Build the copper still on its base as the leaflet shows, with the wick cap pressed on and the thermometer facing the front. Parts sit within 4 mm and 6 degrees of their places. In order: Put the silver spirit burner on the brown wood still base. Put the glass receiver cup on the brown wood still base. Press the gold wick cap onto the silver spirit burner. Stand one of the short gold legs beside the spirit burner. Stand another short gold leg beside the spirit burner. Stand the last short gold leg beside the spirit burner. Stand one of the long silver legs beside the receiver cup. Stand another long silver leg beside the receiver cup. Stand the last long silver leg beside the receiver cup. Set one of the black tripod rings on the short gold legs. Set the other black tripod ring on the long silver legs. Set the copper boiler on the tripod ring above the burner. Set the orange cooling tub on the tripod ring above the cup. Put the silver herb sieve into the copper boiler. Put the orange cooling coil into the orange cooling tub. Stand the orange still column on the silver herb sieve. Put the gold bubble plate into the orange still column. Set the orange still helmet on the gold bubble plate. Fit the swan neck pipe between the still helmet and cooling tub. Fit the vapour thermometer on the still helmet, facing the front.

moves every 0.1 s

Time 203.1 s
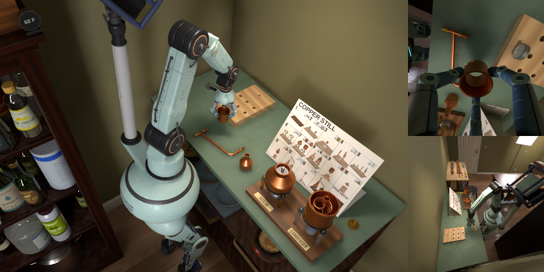C549 R526786538500600502590499543050t500467646i529516646m471517646e489659493

R526480456
R526480455
R525480456
R525479456
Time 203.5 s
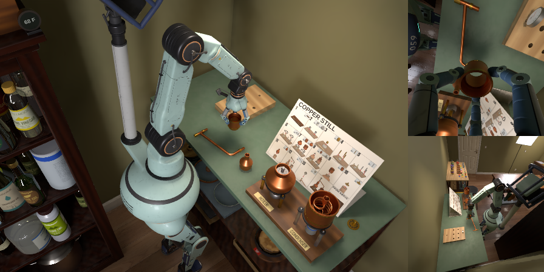C549 R538777519500600502590499543050t500467646i529516646m471517646e485656482

R526479456
R526480456
R526480456
R526480456499500500500
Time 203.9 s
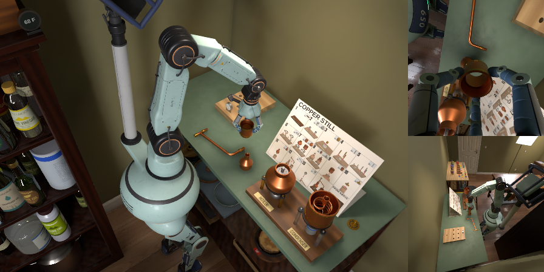C549 R549769500500600502590499543050t500467646i529516646m471517646e482655476

R527480456
R527480456
R526480456
R526480456
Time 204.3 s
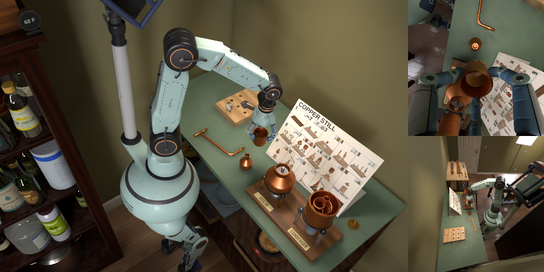C549 R559761483500600502590499543050t500467646i529516646m471517646e484655474

R527481455t500515495m520490493
R528485454
R527488454
R525495458
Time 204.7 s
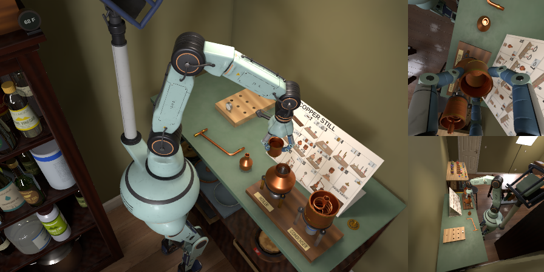C549 R570753463500600501590500543050t500467646i529516646m472517646e492657470

R521503463
R514512475
R508516487
R504511495
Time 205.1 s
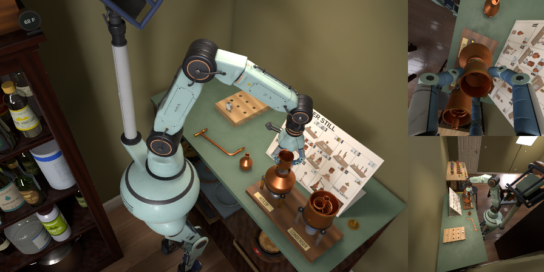C549 R578757450499600501590500543050t500467646i529516646m472517646e500660466

hold
hold
hold
R500500500
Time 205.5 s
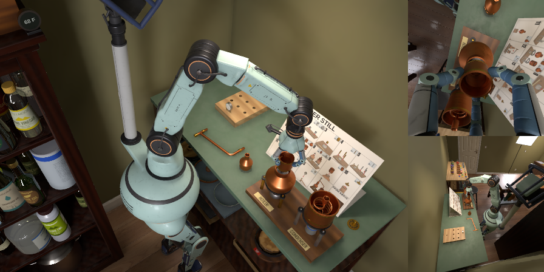C549 R578758449500600500590500543050t500467646i529516646m472517646e501660466

R500501500500500501500
R500503500
R500505500
R500505500
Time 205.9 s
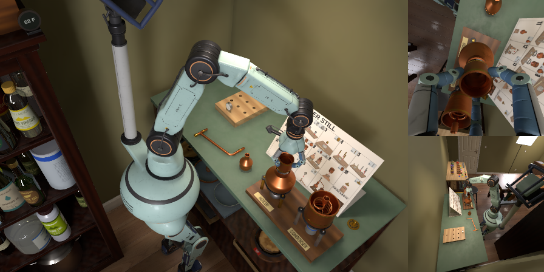C549 R578759449499600500590501543050t500467646i529516646m472517646e502660466

R500505500
R500505500
R500505501
R500505501
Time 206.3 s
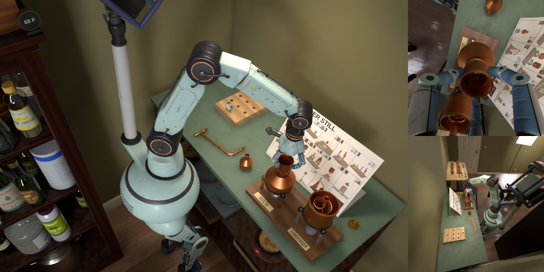C549 R578762449499600500590501543050t500467646i529516646m472517646e503661466

R500505500i481490493m519488492
R500505499
R500505500
R500504500
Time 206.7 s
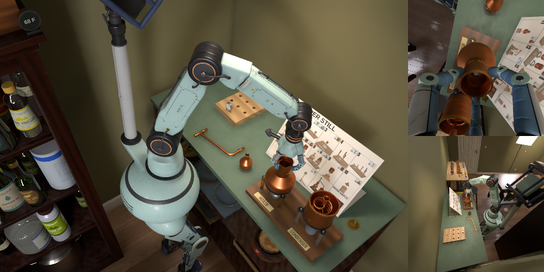C549 R579764449499600500590501543050t500467646i529516646m471517646e504661466

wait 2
R500501500t500508498i490495497m510494497
Rt500499500i499500500m501500500
R500500500t500498500i502501500m498501500
R500498500t500496500i503502500m497502500
R500493500t500490500i509505500m491505500
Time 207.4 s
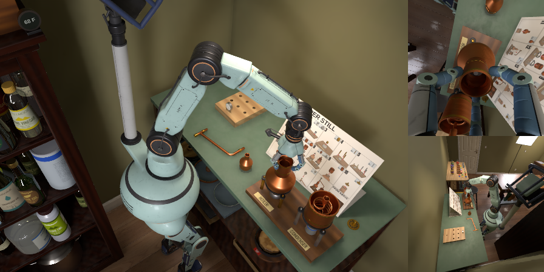C549 R578764449499600500590501543055t500464646i531518646m469518646e503661466

R500487500t500490500m491505500
R500481500t500494500m494504500
R499480500
R500487500
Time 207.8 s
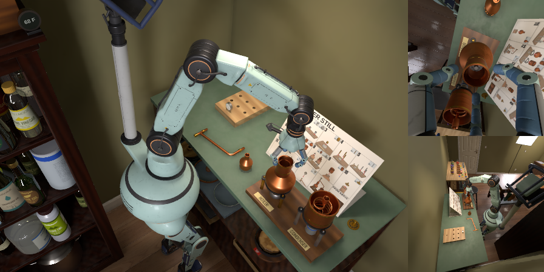C549 R578756449499600500590501543073t500455646i539522646m461523646e501660466

hold
hold
R500500500
R501499500t500506500i495497500m505497500
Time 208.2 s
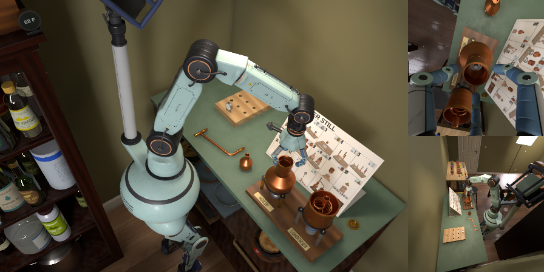C549 R579755449499600500590501543073t500456646i539522646m462523646e500660466

R506495500500501500500t500512500i490494500m510494500
R513491500500503500500t500512500i490494500m510494500
R525492500500505500500t500511500i490494500m510494500
R536495501500506500500t500503499i495498499m505497499
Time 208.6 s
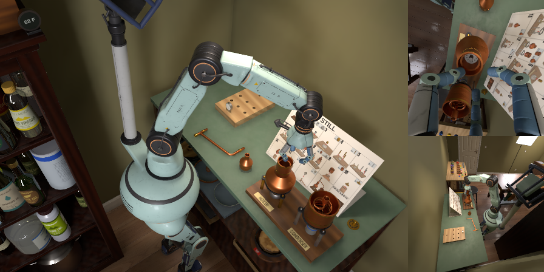C549 R586752449499600500593501538046t500470646i528515646m473516646e504661466

R545499501500508500500t500503500i497499500m503498500
R551501501500509499500t500504499i495498499m505497499
R552503501500509499500t500510497i488493496m512493496
R549504500499509499500t500501500i498498500m503498500
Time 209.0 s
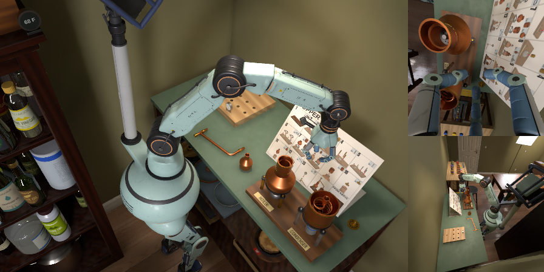C549 R608752450499600500597501525030t500476644i520512644m481511644e522672464

R541505500499507499500t500505499i493496498m507496498
R532504501500505498500t500495502i506503502m494503502
R518502500i505503502m494503502
R506501500500501499500
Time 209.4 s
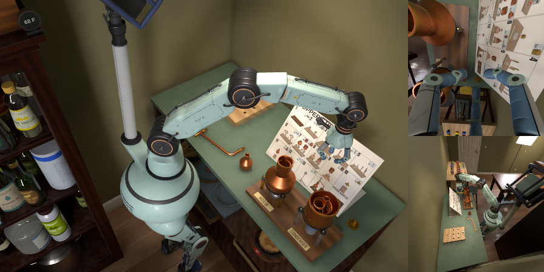C549 R619754450500600500598500519038t500472646i523513646m477513646e533682463

R500500500
hold
hold
B499497500
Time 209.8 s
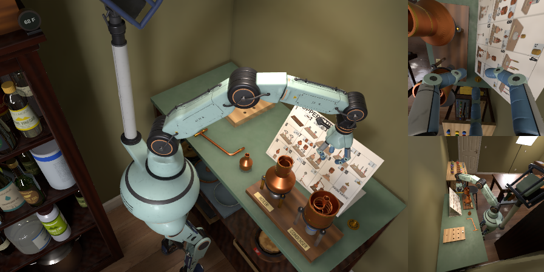C549 R619754450500600500598500519040t500472646i524514646m475514647e533682463

B498491500
B497484500
B496477500
B495472500
